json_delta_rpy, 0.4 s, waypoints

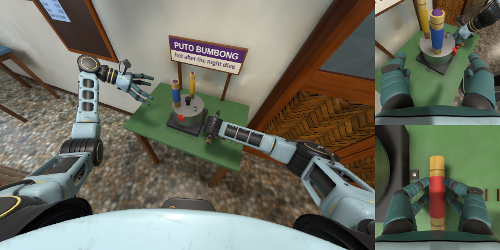R 518 -115 32, 48 -16 -86, -32 -95 0, 24, tips 19 -21 131, 19 19 131, -19 24 132, -19 -24 132. L 573 205 252, 17 -82 -55, -98 -20 0, 112, tips 18 66 131, 19 -66 131, -19 -66 131, -19 66 131. Camera 126 5 629, 57 3 -82, 6 -100 0

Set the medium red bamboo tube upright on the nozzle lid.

{"right": {"position": {"x": -0.2, "y": 0.1, "z": 15.2}, "rotation": {"roll": 0.0, "pitch": 0.1, "yaw": 0.0}, "grip": 0.25, "thumb": {"thumb_x": -0.1, "thumb_y": -1.6, "thumb_z": -0.2}, "index": {"index_x": 0.0, "index_y": 3.2, "index_z": 0.7}, "middle": {"middle_x": 0.0, "middle_y": -1.8, "middle_z": -0.2}, "ring": {"ring_x": 0.0, "ring_y": 3.5, "ring_z": -0.5}}, "left": {"position": {"x": -0.1, "y": -0.6, "z": 0.3}, "rotation": {"roll": 0.3, "pitch": 0.0, "yaw": -0.1}, "thumb": {"thumb_x": 0.0, "thumb_y": 0.2, "thumb_z": 0.0}, "index": {"index_x": 0.0, "index_y": 0.1, "index_z": 0.1}, "middle": {"middle_x": 0.0, "middle_y": 0.4, "middle_z": -0.1}, "ring": {"ring_x": 0.0, "ring_y": 0.1, "ring_z": -0.1}}}
